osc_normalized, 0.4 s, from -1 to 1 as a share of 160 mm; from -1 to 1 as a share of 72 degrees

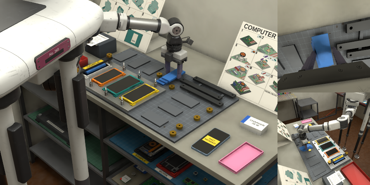R 834 -141 889, 1 0 -100, -25 -97 0, 54. Base. Camera -774 -891 1929, 73 42 -54, 49 -87 -2

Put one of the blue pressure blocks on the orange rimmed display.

[-0.003, -0.004, -0.002, -0.005, 0.005, 0.000, 0.09, 0.000, 0.000, 0.000]
